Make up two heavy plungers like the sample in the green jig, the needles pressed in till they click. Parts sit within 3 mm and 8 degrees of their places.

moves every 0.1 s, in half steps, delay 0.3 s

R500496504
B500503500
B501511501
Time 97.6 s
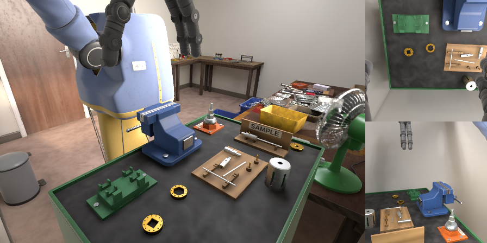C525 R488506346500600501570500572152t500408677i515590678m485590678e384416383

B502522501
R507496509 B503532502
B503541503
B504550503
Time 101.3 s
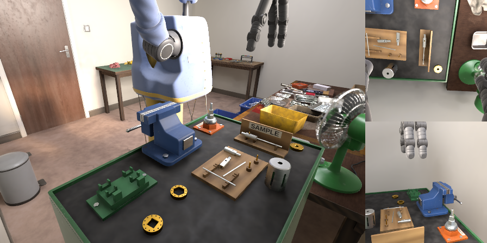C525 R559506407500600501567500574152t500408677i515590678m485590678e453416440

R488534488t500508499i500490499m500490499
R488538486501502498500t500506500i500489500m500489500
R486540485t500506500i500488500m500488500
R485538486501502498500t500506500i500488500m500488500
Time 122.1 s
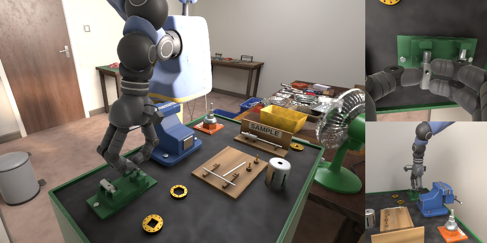C525 R469575353488598487435482426008t500484659i515515661m485515660e420429438

R500512504
R501510503
R499508502
R499506502t500507496i500494497m500494497
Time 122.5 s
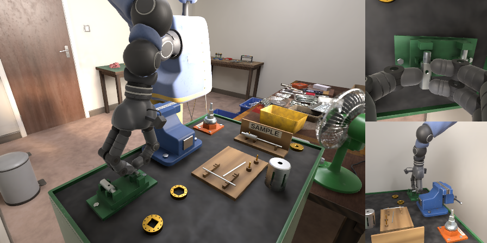C525 R468578353485597483436477427008t500484659i515515661m485515660e422429437

Rt500502499i500498499m500498499
Rt500499500i500501500m500501500
Rt500498500i500503500m500503500
Rt500496500i500504500m500504500
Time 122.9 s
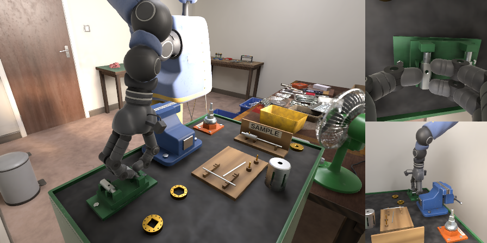C525 R468580353485597483436477427008t500484659i515515661m485515660e422431436

Rt500496500i500504500m500504500
hold
hold
hold
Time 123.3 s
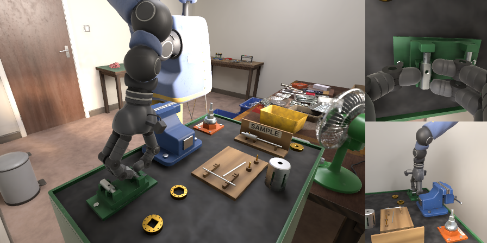C525 R468580353485597483436477427014t500481659i515518661m485517660e422431436

hold
R500486504
R502470504i500499500
R513448505
R528432507498504499500t500501500
R551434512500526493500
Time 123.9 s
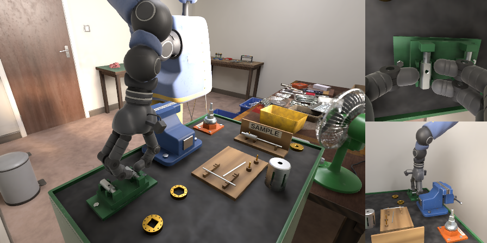C525 R468580353485597483436477427018t500479659i515519661m485519660e422430436

R571448514504548486500
R575470511507564481500m500499500
R568484510507570481500
R565492513508572482500
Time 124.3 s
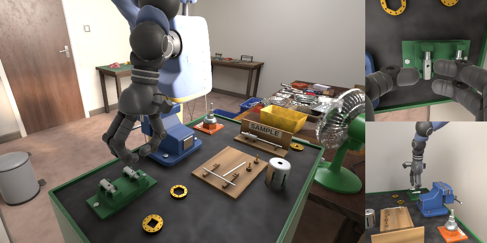C525 R474567354486598483429478433017t500480659i515519661m485519660e424425440

R565494513509574484500
R566496514511574486500
R567496512513574487500
R565498513513572489500
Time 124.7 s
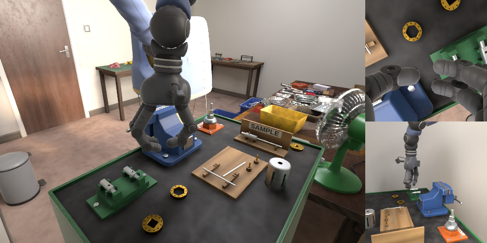C525 R490563356493600493403492476016t500480659i515518661m485519660e425430435

R565498513515572490500
R567496512516572493500
R565496513519574495500
R566496514521574496500
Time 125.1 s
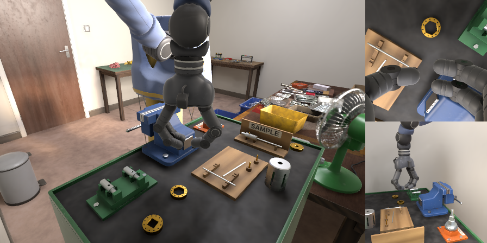C525 R505563358501600504405500531016t500480659i515518661m485518660e427438428

R566498514520572498500e518552462
R565498513522572502500e521548464
R567500512525572501500
R574506513524568503500
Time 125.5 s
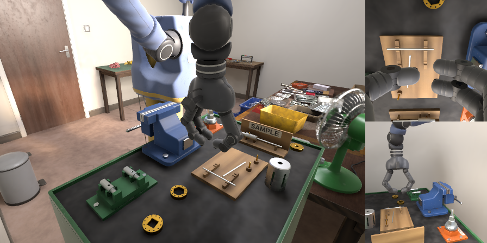C525 R520563360509599514435495576016t500480659i515518661m485518660e431446421

R577516515523564504500
R574532516517544503500
R565546513509520501500
R541542510
